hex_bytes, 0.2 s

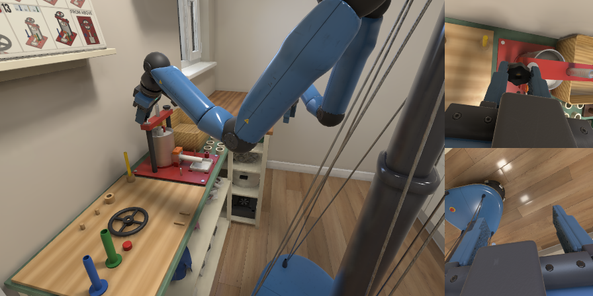R 355 415 1138, 0 100 0, 53 0 85, 94. L -282 284 774, -42 83 35, 30 -24 92, 32. Base. Camera 557, 0 47 88, 100 -1 0

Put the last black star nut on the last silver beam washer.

8008008008008008000008238437F783A7D04ABFEE800800800
